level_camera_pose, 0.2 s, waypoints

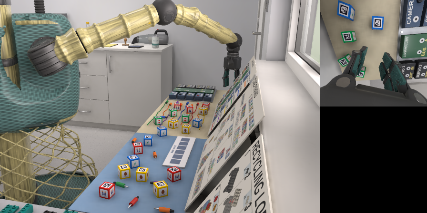R 388 395 1700, 0 100 0, -81 0 59, 44. Base. Camera 1168, 0 29 96, 100 0 0
R597599675500600500419500559044 B500500500

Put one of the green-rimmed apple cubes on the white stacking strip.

R604595681506599509419500558044
